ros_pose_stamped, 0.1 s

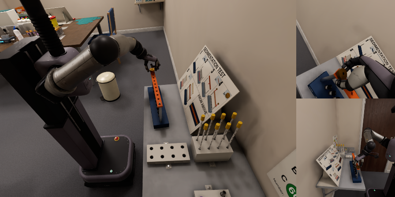R 456 141 973, 0 0 -100, 97 25 0, 32, tips 12 17 104, 20 62 105, 5 62 105, -8 34 55. Base. Camera 470 -620 1437, -6 74 -67, 100 -1 -9
pose: {position: {x: 0.4558, y: 0.1406, z: 0.9732}, orientation: {x: -0.614, y: -0.790, z: 0.002, w: 0.001}}
gripper: {position: 0.0322}
thumb: {thumb_x: 0.0121, thumb_y: 0.0172, thumb_z: 0.1044}
index: {index_x: 0.0199, index_y: 0.0621, index_z: 0.1051}
middle: {middle_x: 0.0048, middle_y: 0.0619, middle_z: 0.1047}
ring: {ring_x: -0.0081, ring_y: 0.0340, ring_z: 0.0552}
base: {forward: 0.0000, left: 0.0000, turn_left: 0.000}

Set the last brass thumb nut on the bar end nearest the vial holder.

pose: {position: {x: 0.4592, y: 0.1273, z: 0.9940}, orientation: {x: -0.614, y: -0.789, z: 0.002, w: 0.001}}
gripper: {position: 0.0326}
thumb: {thumb_x: 0.0117, thumb_y: 0.0168, thumb_z: 0.1049}
index: {index_x: 0.0206, index_y: 0.0626, index_z: 0.1050}
middle: {middle_x: 0.0048, middle_y: 0.0625, middle_z: 0.1047}
ring: {ring_x: -0.0081, ring_y: 0.0340, ring_z: 0.0554}
base: {forward: -0.0001, left: -0.0001, turn_left: 0.000}
